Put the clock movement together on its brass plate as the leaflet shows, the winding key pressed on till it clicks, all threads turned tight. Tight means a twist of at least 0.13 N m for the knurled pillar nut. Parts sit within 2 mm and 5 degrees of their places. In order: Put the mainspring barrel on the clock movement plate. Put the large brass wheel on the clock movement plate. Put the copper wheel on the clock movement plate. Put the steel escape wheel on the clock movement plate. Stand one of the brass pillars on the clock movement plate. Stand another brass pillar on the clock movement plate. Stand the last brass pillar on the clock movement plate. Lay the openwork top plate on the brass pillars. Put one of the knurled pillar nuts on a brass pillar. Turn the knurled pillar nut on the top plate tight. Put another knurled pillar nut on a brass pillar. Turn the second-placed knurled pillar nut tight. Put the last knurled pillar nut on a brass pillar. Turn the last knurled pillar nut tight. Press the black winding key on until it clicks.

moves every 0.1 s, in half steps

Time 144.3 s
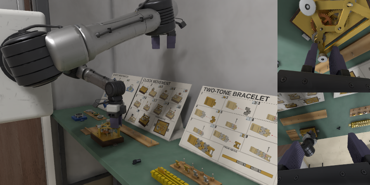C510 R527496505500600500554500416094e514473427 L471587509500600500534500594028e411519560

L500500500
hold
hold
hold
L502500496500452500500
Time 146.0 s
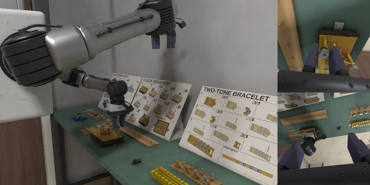C510 R527496505500600500554500416094e514473427 L474586508500600500416500445026e409532557

L500500500500384500500
L500500500500384500500e493518495
L500500500500382500500
L500500500500382500500
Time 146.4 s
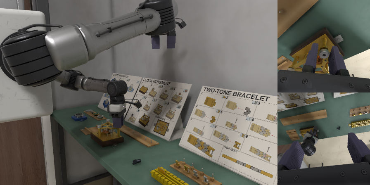C510 R527496505500600500554500416094e514473427 L474586508500600500487500401026e407536556

L500500500500382500500
L499500498500384500500
L500500500500384500500e495522491
L500500500500384500500
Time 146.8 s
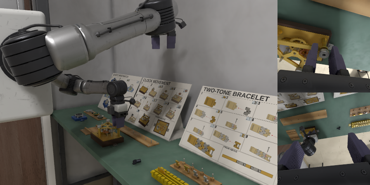C510 R527496504500600500554500416094e514473427 L474586508500600500567500426026e406542554

L500500500500384500500
L500500500500382500500
L500500500500382500474
L500500500500382500500e497524487
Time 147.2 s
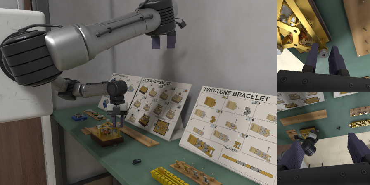C510 R527496504500600500554500416094e514473427 L474586508500600500600500503026e404549550

L500500500500392500500
L500500500500432500500
L500500500500474500500
hold
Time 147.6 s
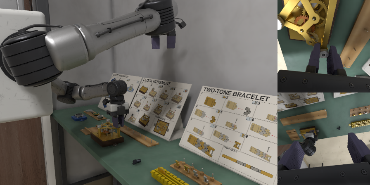C510 R527496504500600500554500416094e514473427 L474586508500600500585500552018e404552549

hold
hold
hold
L500500500500550500500
L500500500500600500500
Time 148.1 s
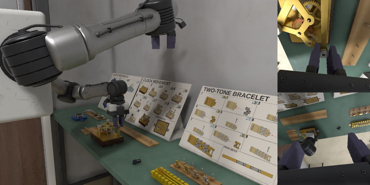C510 R527496505500600500554500416094e514473427 L474586508500600500595500530018e404551549

L500500500500620500500
L500500500500620500500
L500500500500622500500e509466516
L500500500500622500500
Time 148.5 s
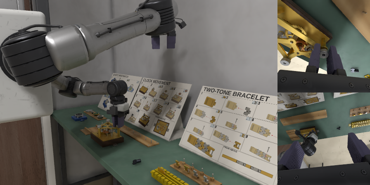C510 R527496505500600500554500416094e514473427 L474586508500600500584500445018e405544553

L500500500500622500500
L500500500500622500500
L500500500500622500500e508468512
L500500500500620500500
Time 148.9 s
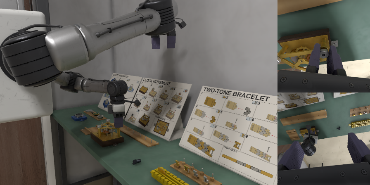C510 R527496505500600500554500416094e514473427 L474586508500600500509500400018e407538555

L498500501500620500500
L498500501500622500500
L498500501500622500500
L498500501500622500500
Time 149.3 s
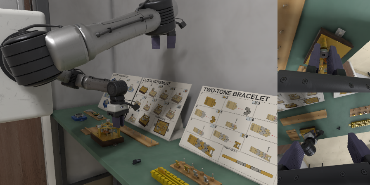C510 R527496504500600500554500416094e514473427 L474586508500600500428500431018e408533557

L498500501500622500500e507472508
L500500503500622500500
L500500503500622500500
L500500503500622500500
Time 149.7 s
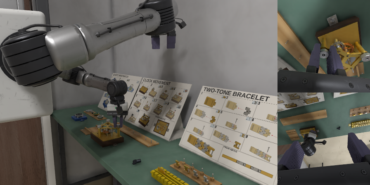C510 R527496504500600500554500416094e514473427 L474586508500600500401500513018e410528558

L500500503500620500500
L500500503500620500500e508476503
L501500502500622500500
L501500502500622500500
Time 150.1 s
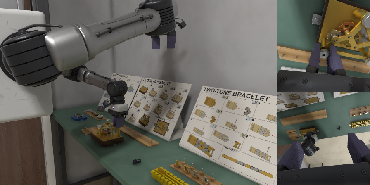C510 R527496504500600500554500416094e514473427 L474586508500600500448500586018e411523558

L501500502500622500500
L501500502500622500510
L501500502500622500508e510474502
L501500502500614500500
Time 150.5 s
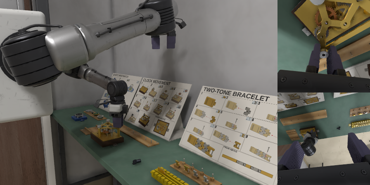C510 R527496504500600500554500416094e514473427 L474586508500600500534500594021e413519559

L501500502500572500500
L500500500500526500500
hold
hold
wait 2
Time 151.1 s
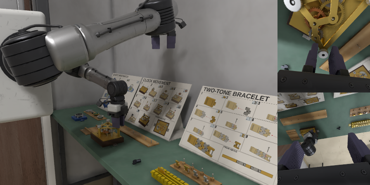C510 R527496505500600500554500416094e514473427 L474586508500600500553500585026e414518559

L502500499500450500500
L502500499500400500500
L500500500500380500500
L498500501500380500500
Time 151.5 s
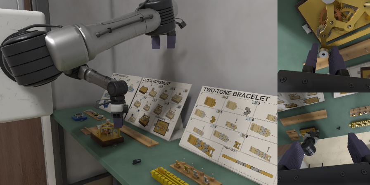C510 R527496505500600500554500416094e514473427 L474586508499600500498500600026e413521559

L500500500500380500500
L500500500500378500500e493518498
L500500500502378499500
L500500500500378500500
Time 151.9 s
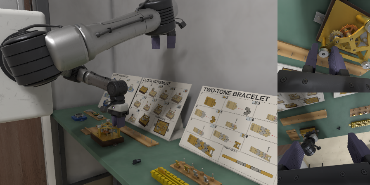C510 R527496505500600500554500416094e514473427 L474586508500600500421500562026e411525558

L500502500500378500500
L500502500500378500500e495518497
L499500498500380500500
L500498500500378500500
